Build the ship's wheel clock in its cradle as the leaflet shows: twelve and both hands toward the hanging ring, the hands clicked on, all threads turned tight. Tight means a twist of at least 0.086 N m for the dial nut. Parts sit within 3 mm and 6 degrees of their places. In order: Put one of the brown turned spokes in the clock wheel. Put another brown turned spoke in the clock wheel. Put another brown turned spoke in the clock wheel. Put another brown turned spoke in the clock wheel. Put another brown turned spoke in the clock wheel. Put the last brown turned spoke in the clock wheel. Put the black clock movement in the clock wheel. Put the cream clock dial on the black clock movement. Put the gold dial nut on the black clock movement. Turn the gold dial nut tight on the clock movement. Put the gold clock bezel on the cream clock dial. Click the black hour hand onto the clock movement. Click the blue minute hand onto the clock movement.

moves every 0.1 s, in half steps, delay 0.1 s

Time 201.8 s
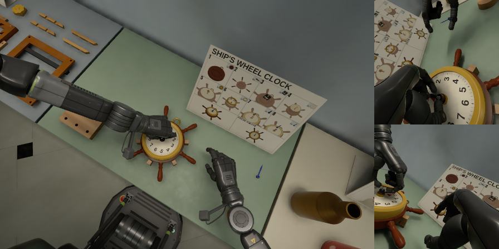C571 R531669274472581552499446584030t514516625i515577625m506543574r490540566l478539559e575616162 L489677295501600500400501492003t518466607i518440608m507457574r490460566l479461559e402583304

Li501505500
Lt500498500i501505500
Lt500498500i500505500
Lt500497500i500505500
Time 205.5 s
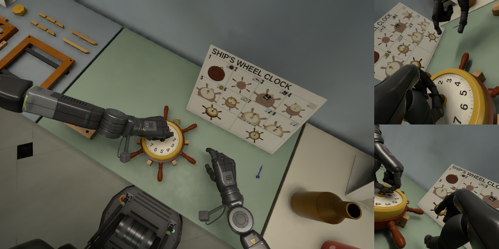C571 R531669274472581552499445584030t514516625i515577625m506543574r490540566l478539559e575616162 L489678295515599501403515482000t517461604i519447607m507455564r490458557l478459552e389599301

L497514497500488502500
L496514499500482502500
L496514499500486500500
hold
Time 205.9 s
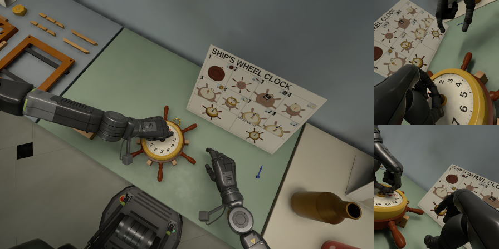C571 R531669274472581552499445584030t514516625i515577625m506543574r490540566l478539559e575616162 L489678295515599502405516473000t517461604i519447607m507455564r490457557l478459552e387603300

hold
hold
L496520499
L496524499
L496530499
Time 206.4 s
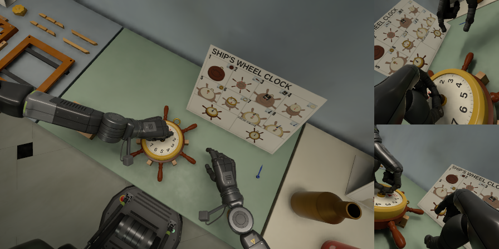C571 R531669274472581552499445584030t514516625i515577625m506543574r490540566l478539559e575616162 L489678295516599503405516473000t517461604i519447607m507455564r490457557l478459552e387603299

L496534499
L496534499
hold
hold
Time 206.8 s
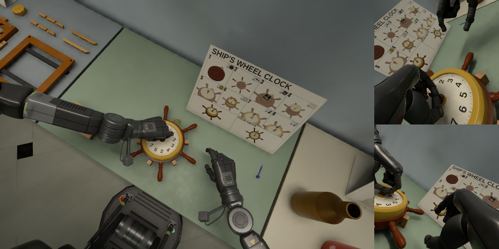C571 R531669274472581552499445584030t514516625i515577625m506543574r490540566l478539559e575616162 L489678295516599503405517473000t517461603i519447606m507455564r490457557l478459552e387604299

L496534499
L496536499
hold
L496536499
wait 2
L496526499t502486495i503515493m500500499r500500499l500499499
L496514499t502489497i502512495
L496504499t502491498i502510496
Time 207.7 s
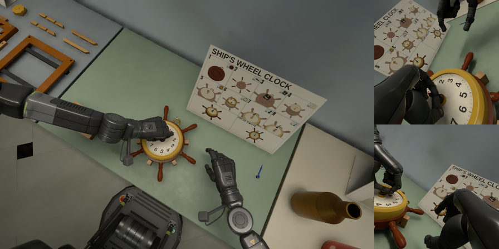C571 R531669274472581552499445584030t514516625i515577625m506543574r490540566l478539559e575616162 L489678295516599502405516473000t517461604i519447607m507455563r490457556l478458551e387604299

L496496499t501494498i501507497
L496494499t500498499i500503499
Lt500501499i500500499
L499496498t500502499i500499499
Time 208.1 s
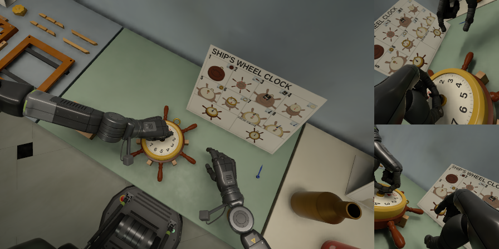C571 R531669274472581552499446584030t514516625i515577625m506543574r490540566l478539559e575616162 L489678295515599502405515473000t517462605i519446608m507455563r490457556l478458551e387603300

Lt500503500i500498499
L499498498500500500500t500503499i500498499
Li500497499
Lt500500499
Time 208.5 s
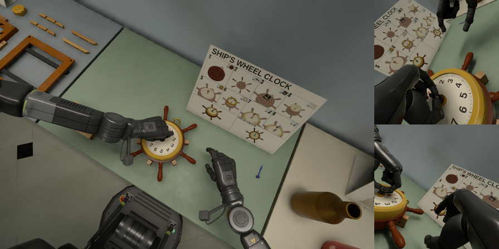C571 R531669274472581552499446584030t514516625i515577625m506543574r490540566l478539559e575616162 L489678295514599502405514473001t517465604i519443607m507455563r490457556l478458551e387603299

Lt500500501i499496500m500501503r500501502l501502502
Lt500501502i499497501m500501507r500503504l500501502
Lt501502502m500502507r500502506l501502505
L498494500i500498501m499500506r500501504l500501503
L498490500m499500505l501502504
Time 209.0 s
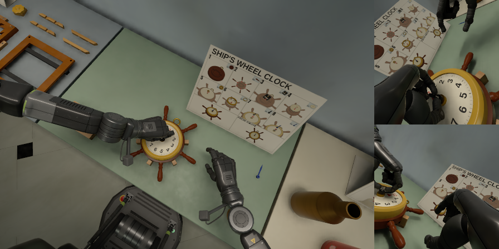C571 R531669274472581552499446584030t514516625i515577625m506543574r490540566l478539559e575616162 L489677295515599502405515473003t517466606i518440608m507457570r490460561l478460555e387603300

L498490500t500501501m500500502r500500502l501502503
Lm500500502l501501503
Lr500500502
Lr500500502
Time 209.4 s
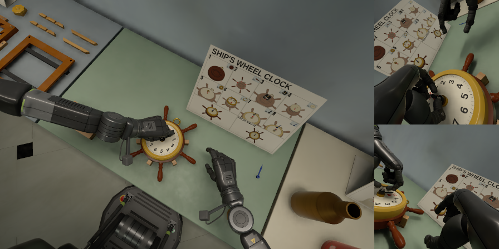C571 R531669274472581552499446584030t514516625i515577625m506543574r490540566l478539559e575616162 L489676295515599502405515473004t518467607i518439608m506457574r490460565l479462559e387602300

Lr500500502l500499501
hold
L500498500
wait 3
Ri500501501
Rt500494501i499508502
Rt501484501i500518501
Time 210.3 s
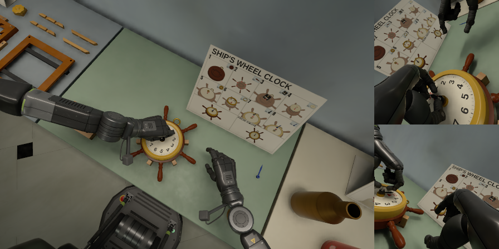C571 R531669274472581552499446584030t514516625i515578626m506543574r490540566l478539559e575616162 L489676295515599502405515473004t518467607i518439608m506457574r490460566l479461559e387602300

Rt501478500i500520499
Rt501483499i501518497
Rt500487497i500511497
hold
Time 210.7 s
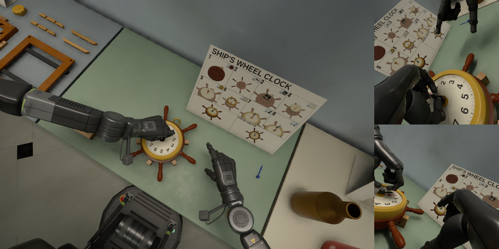C571 R531669274472581552499446584067t515492624i515604624m506543574r490540566l478539559e575616162 L489676295515599502405515473004t518467607i518439608m506457574r490460566l479461559e387602300

hold
Ri500501500
hold
R500498498t500507502i500492502 L500496500
R519500497493510504500t500513502i500488502 L497482505497500495500
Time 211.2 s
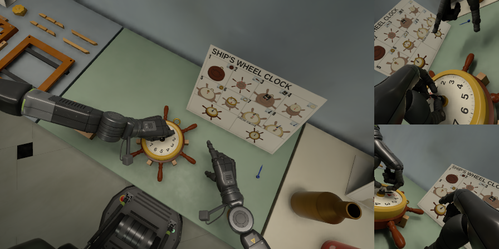C571 R532669274472581552500446584066t515491624i515601625m506543574r490540566l478539559e575616162 L489676295515599502405515473004t518467607i518439608m506457574r490460566l479461559e387602300

R540504496483520510500t500515500i500489501 L493468511492498492500
R552504497478524513500t500511497i500489495 L486480523485496484500
R555506495478524513500t500509492i500489489 L479502534479496476500
R555508495478526513500t501511484i501488483 L471514540476496471500
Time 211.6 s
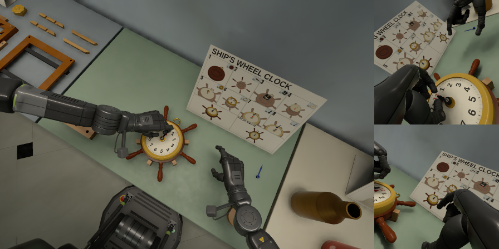C571 R543671273472585544520460590041t516508619i515584618m506543574r490540566l478539559e578607164 L487673300528595491408524468004t518467607i518438608m506457574r490460566l479461559e381600299

R553510493478528513500t500510485i501489487e513454516 L469512542476496471500
R551510492478528513500t500511490i501490493 L465508541478494472500
R555508493479530511500t501511496i501490498 L462500544479494470500
R552510490479530511500t501508499i501495500 L454494546479494470500
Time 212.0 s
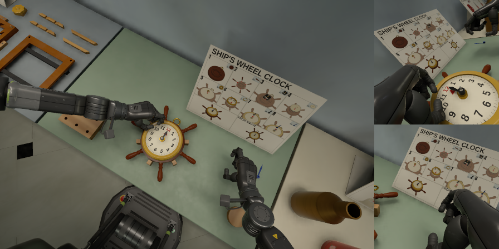C571 R555673271472589536542477588020t517522606i517570607m506543574r490540566l478539559e580599168 L480674309548585477416537460004t518467607i518438608m506457574r490460566l479461559e376598297

R550512490481530510500t500502500i500496500 L449482549481492468500
R548512489484532508500t500499500 L436472550483492469500
R546512489484532506500t500499500i500499500 L428460550487490470500
R546514489484534506500 L426446550492490473500
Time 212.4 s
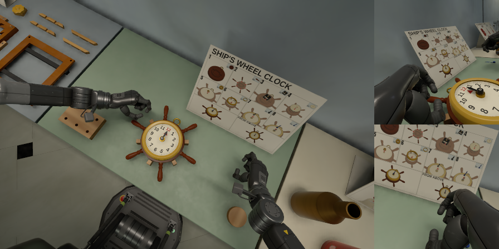C571 R564676269474591532560490579018t517523606i517568608m506543574r490540566l478539559e581595170 L469668319565571473427548451004t518467607i518438608m506457574r490460566l479461559e369597295

R545516486484534504500t500502499i500497499m500500499r500500499e501486521 L430442542495492478500
R543516486485534502500t500501500i500499500m500501500r500501500e500492516 L454458526499494487500
R543516486487534503500t500502500i500498500m500501500r500501500e499500514
R539518483487534501500i500501500m500500501r500500501e499502514
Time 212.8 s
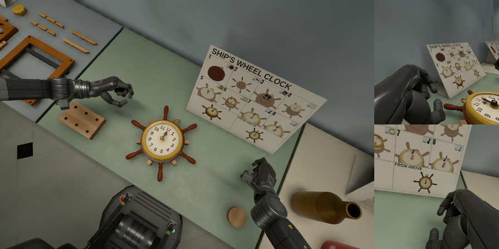C571 R575681266479594528581501559016t517525606i517567607m506544574r490541566l478539559e581593173 L459660325573563475435554447004t518467607i518438608m506457574r490460566l479461559e362594292

R539520483488536499500i500501500e498506518
R535518484491536496500e497508522
R531518483491536494500e496514517 L498496500
R530518481491536494500e495514521
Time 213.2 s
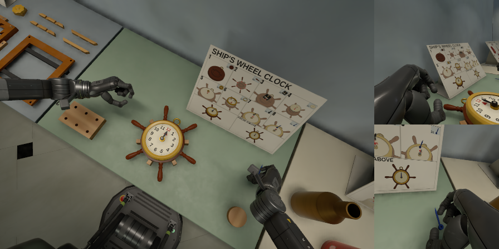C571 R582685263488596525592502539015t517526606i517568607m506544575r490540567l478539559e580595177 L459660325573564475435554447004t518467607i518438608m506457574r490460566l479461559e362594292

R525520482491534494500
R520526486495524495500
R508532494499512498500
R503522497
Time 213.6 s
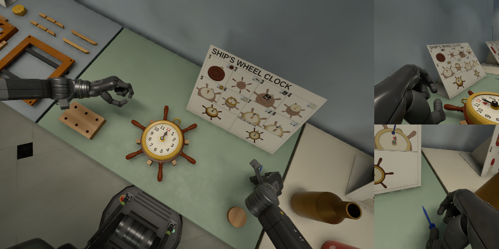C571 R586691260495597523598500522015t517526606i517568607m506544575r490540567l478539559e579599181 L459660325573564475435554447004t518467607i518438608m506457574r490460566l479461559e362594292

hold
R499498498
R499498498
L500498498
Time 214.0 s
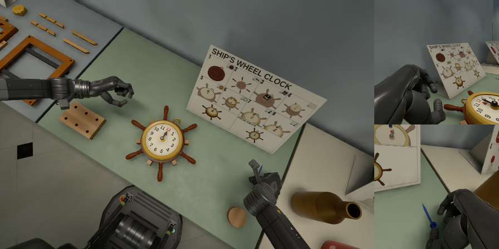C571 R586692260495597523598500521015t517526606i517568607m506544575r490540567l478539559e579600181 L459660325573564475435554447004t518467607i518438608m506457574r490460566l479461559e362594292

hold
R500498498
R501498496 L500498498
L501498496
R500498498
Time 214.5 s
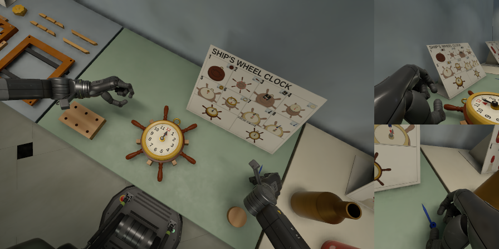C571 R587692260495597523598500521015t517526606i517568607m506544575r490540567l478539559e579600181 L460660325573564475435554447004t518467607i518438608m506457574r490460566l479461559e362594292

hold
hold
R500514500500498500500
R500526500500496500500
R499526498
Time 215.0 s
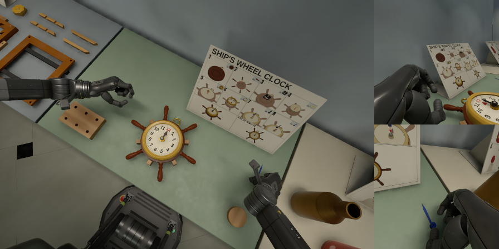C571 R587695261495597523597500523015t517526606i517568607m506544575r490540567l478539559e578601182 L460660325573564475435554447004t518467607i518438608m506457574r490460566l479461559e362594292

R499516498
R500512500
R500510498
R499506498
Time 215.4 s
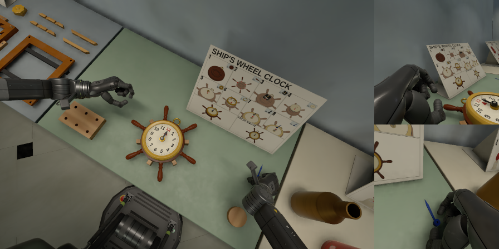C571 R587698261495597523597500523015t517526606i517568607m506544575r490540567l478539559e577603183 L460660325573564475435554447004t518467607i518438608m506457574r490460566l479461559e362594292

hold
Rt501500501
Rt501502501i500498500
Rt501504501i500496501
Ri500496501
Ri500495500
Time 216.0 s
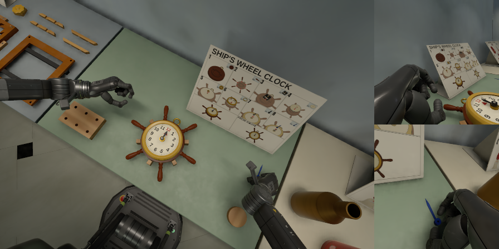C571 R587698261495597523597500523011t517528606i517565608m506544575r490540567l478539559e577603183 L459660325573563475435554447004t518467607i518438608m506457574r490460566l479461559e362594292

Rt500503500i501495500
Ri501495500
Rt500503500i501495500
Rt500503500i500495500
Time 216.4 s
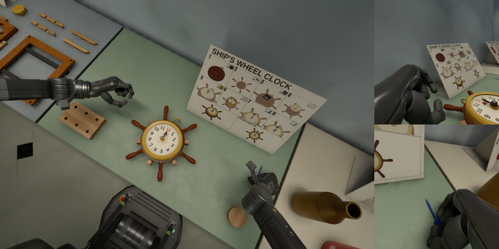C571 R587698261495597523597500523006t518531606i518560608m506543575r490540567l478539559e577603183 L460660325573563475435554447004t518467607i518438608m506457574r490460566l479461559e362594292

Rt500503500i500495500
Rt500500501i499500500
Rt500501499i500498499m500500498r500500498
Rt500502499i500497498m500500497r500500497l501500497
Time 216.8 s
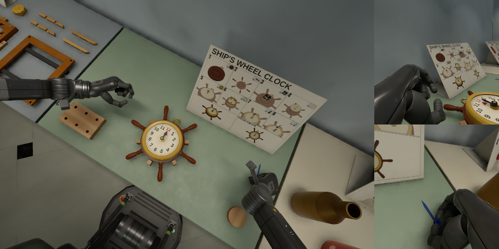C571 R587698261495597523597500523003t518533606i518557608m506543575r490540567l478539559e577603183 L460660325573563475435554447004t518467607i518438608m506457574r490460566l479461559e362594292

R499502496m500500497r500500497
R499492496t500503499i501496499m500500497r500500497e503488503
R497478497m500500497r500500497l501501497e505484497
R476464504499506506500t500502499m500500497r500500497e503482503
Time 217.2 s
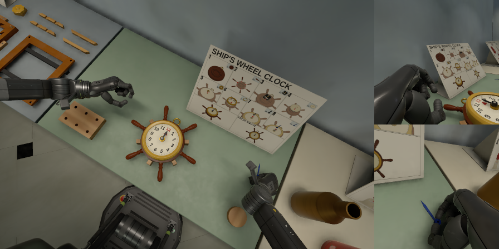C571 R587697261495597523597500523002t518534606i519557608m506544571r490540563l479539556e578602183 L460660325573564475435554447004t518467607i518438608m506457574r490460566l479461559e362594292

R452460513495512511500t500501500i500497499m500500497l500501498e501482515
R424458522494516517500r500501498e496486532
R409458527493520519500r500501499e491490543
R398460530493518519500t500501499i501497498e487492552
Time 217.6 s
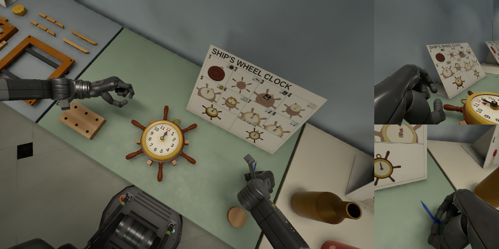C571 R575689264488597521599510514002t518534606i518557608m506544567r490541560l479540554e577599188 L460660325573564475435554447004t518467607i518438608m506457574r490460566l479461559e362594292

R396462530494516517500e482496557
R398466530495514513500t500504498i501495497m500500499r499501499l500501500e477500560
R395466532496512509500l500501499e471502565
R395470532497508505500m500501498r500501498e467506568 L500498498
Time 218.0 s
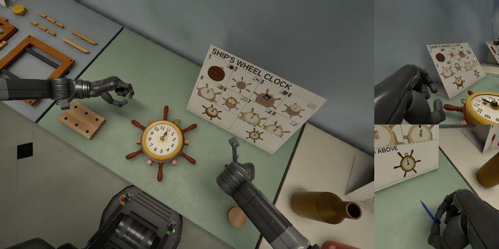C571 R549681272479596519598521500002t517534606i519557608m506544566r490542559l478541553e572598201 L460660325573563475435554447004t518467607i518438608m506457574r490460566l479461559e362594292

R397472532t500503499i500496499e460506570
R394474536t500502499m500500501r500500501l501500501e453506573
R394478536500500498500e444506577
R396482536501498494500i501496498l500499501e436508577
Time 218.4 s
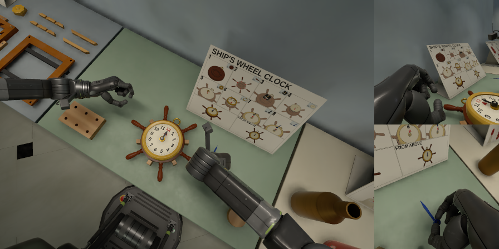C571 R530676278479596518598522499002t517534606i518557609m506544566r490542559l479541553e563600216 L460660325573563475435554447004t518467607i518438608m506457574r490460566l479461559e362594292

R396482536502494490500m500500501l500499501e428508575
R394484538505490487500e418508574
R394488538506488485500e408508570
R394490538507484481500e399506566
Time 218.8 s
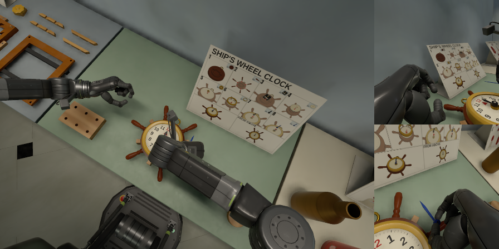C571 R507673287486597520599513504002t517534606i519557609m506544567r490542560l478540554e545601232 L460660325573563475435554447004t518467607i518438608m506457574r490460566l479461559e362594292

R400494537507484479500e398516553
R425506527506488485500e420534530
R460516513504492491500e455540507
R487512503e480526499
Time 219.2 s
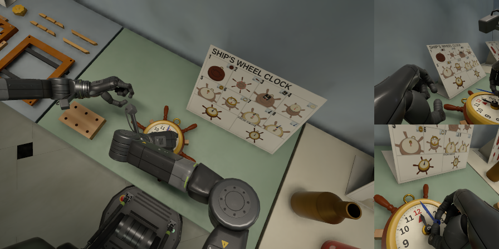C571 R489674294496597522599501514002t517534606i519557609m506544567r490542560l478540555e529607239 L459660325573563475435554447004t518467607i518438608m506457574r490460566l479461559e362594292

R498504500
hold
hold
R501498496502512499500e490518498
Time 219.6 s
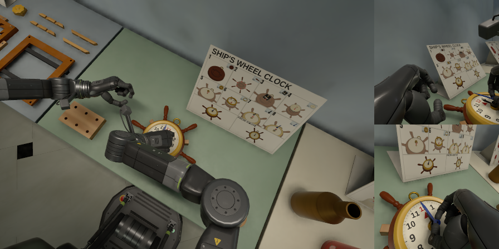C571 R488675294497597523599500515002t517534606i519557609m506544567r490542560l478540555e528608239 L460660325573563475435554447004t518467607i518438608m506457574r490460566l479461559e362594292

R503498497504522499500e483534494
R503500495506526500500e477540492
R505500497507524498500e477536492
R503500497503516497500
